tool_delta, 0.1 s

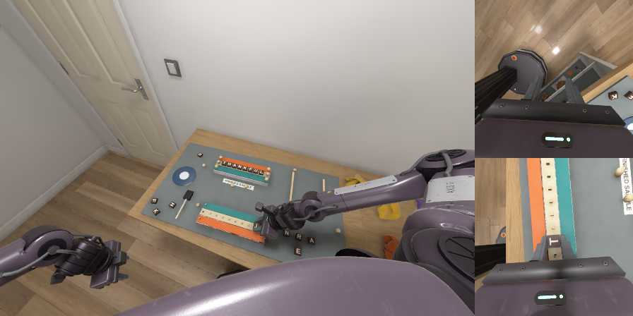R 82 704 221, -45 88 14, 29 0 96, 25. L -384 666 71, -1 100 -1, -35 1 94, 47. Base. Head -14 50. Camera 1577, 0 77 64, 100 0 0

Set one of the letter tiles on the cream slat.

R497500504500500500475 L500500500 B500500500
